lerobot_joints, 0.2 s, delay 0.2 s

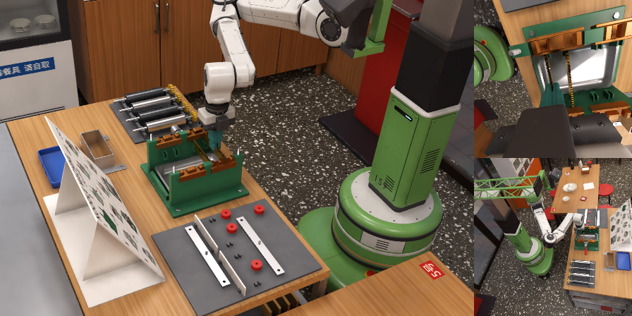R joints 67 84 -111 140 71 -81 -15, 684 -36 936, 0 0 -100, 100 2 0, 3. Torso joints 471. Base. Camera 1322 1177 1953, -40 -68 -61, -88 46 6
{"j1.pos": 66.7, "j2.pos": 84.5, "j3.pos": -110.8, "j4.pos": 139.9, "j5.pos": 70.5, "j6.pos": -81.3, "j7.pos": -15.2, "grip.pos": 4, "t1.pos": 471.0, "forward.pos": 0.0, "left.pos": 0.0, "turn_left.pos": 0.0}

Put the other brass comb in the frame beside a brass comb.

{"j1.pos": 66.5, "j2.pos": 83.6, "j3.pos": -112.1, "j4.pos": 139.2, "j5.pos": 69.0, "j6.pos": -81.0, "j7.pos": -15.3, "grip.pos": 0, "t1.pos": 471.0, "forward.pos": 0.0, "left.pos": 0.0, "turn_left.pos": 0.0}
